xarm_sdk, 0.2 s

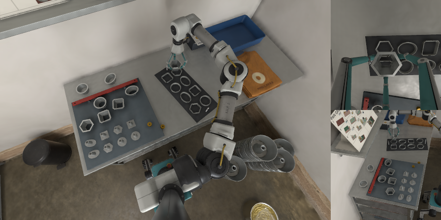R 683 -339 106, -1 1 -100, -96 28 1, 60, tips 0 -35 198, 32 19 199, -32 18 199. Base. Camera 117 -30 914, 33 -13 -93, -38 -92 0
arm.set_servo_cartesian([683.0, -339.1, 106.2, 179.6, 0.2, -106.1])
arm.set_gripper_position(291)
arm.move_thumb(0.0, -35.2, 198.5)
arm.move_index(32.0, 18.6, 198.8)
arm.move_middle(-31.9, 18.4, 199.0)
base.move(0.0, 0.0, 0.0)

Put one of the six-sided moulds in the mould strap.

arm.set_servo_cartesian([693.9, -361.2, 69.7, 180.0, 0.0, -104.9])
arm.set_gripper_position(218)
arm.move_thumb(0.0, -29.1, 197.5)
arm.move_index(20.8, 12.7, 196.7)
arm.move_middle(-20.7, 12.7, 196.8)
